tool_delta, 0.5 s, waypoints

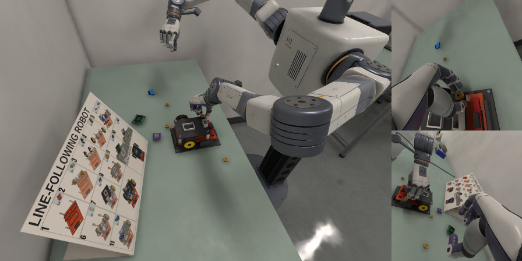R -83 401 838, -4 94 -34, -12 -34 -93, 27, tips 17 18 106, 16 76 107, 6 44 74, -10 40 66, -22 39 59. L 53 571 625, 0 100 -1, 60 -1 -80, 25, tips 15 -27 125, 24 -67 125, 6 -67 125, -10 -40 66, -21 -39 60. Base. Camera 657, 3 73 68, 100 -4 0

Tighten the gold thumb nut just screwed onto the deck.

R500500500t500500500m500500500r500500500l501500500 L498499499501501387499t500501499i500500499m500499500r500500500l500500499 B500500500
